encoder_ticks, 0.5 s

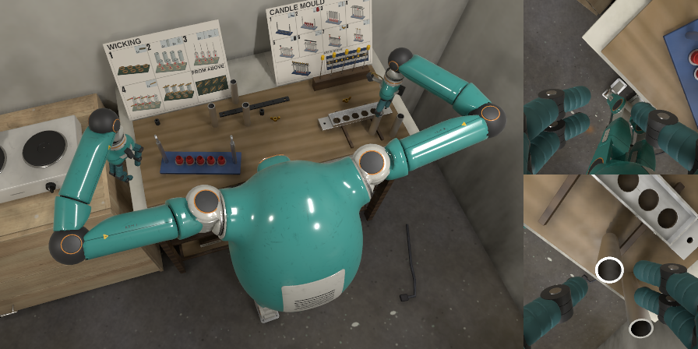R joints 118 116 -104 124 104 -85 75, 318 -429 1024, 1 0 -100, 69 -72 0, 35, tips 0 -26 145, 12 25 146, -12 26 147. L joints 106 124 -71 128 -61 101 -16, 256 416 1123, 1 0 -100, 69 -73 0, 31, tips 0 24 145, 12 -23 147, -12 -24 146. Torso joints 470. Base. Camera -428 188 2193, 46 -11 -88, -27 -96 -2
3390,3364,868,3455,3235,1076,2904,35,0,-26,145,12,25,146,-12,26,147,3255,3456,1242,3499,1354,3203,1868,31,0,24,145,12,-23,147,-12,-24,146,470,0,0,2048

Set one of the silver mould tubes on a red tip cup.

3379,3363,862,3462,3226,1093,2909,34,0,-27,145,12,25,146,-12,25,146,3254,3455,1243,3499,1353,3205,1868,31,0,24,145,12,-23,147,-12,-24,147,470,0,0,2048
